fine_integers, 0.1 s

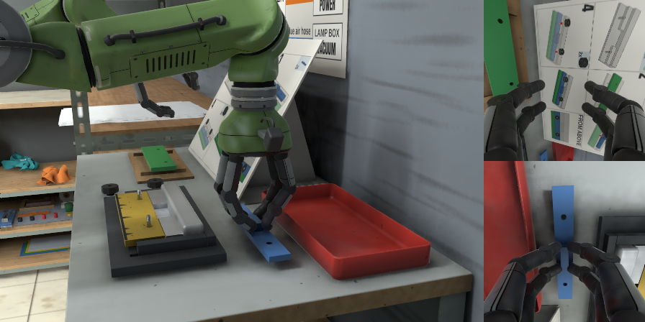R 564 -196 905, -1 -1 -100, -100 4 1, 6, tips 18 -11 146, 18 11 146, -18 11 146, -18 -11 146. L 554 199 1024, 71 1 -71, 71 -5 70, 56, tips 19 36 146, 18 -36 146, -18 -36 146, -18 36 147. Base. Camera 330 -816 1155, 32 91 -25, 94 -33 -2
56390,-19643,90546,21666,-22559,49,612,1845,-1076,14598,1842,1136,14623,-1842,1116,14593,-1842,-1099,14590,55415,19949,102426,18106,17277,7540,5596,1864,3612,14645,1842,-3585,14644,-1842,-3597,14637,-1842,3582,14664,0,0,0

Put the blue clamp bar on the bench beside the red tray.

56414,-19628,89654,21683,-22587,104,0,1845,550,13781,1842,-1198,13421,-1842,-1171,13394,-1842,1165,13404,55458,19937,102405,18107,17278,7536,5579,1866,3605,14601,1842,-3586,14639,-1842,-3601,14631,-1842,3588,14658,0,1,0
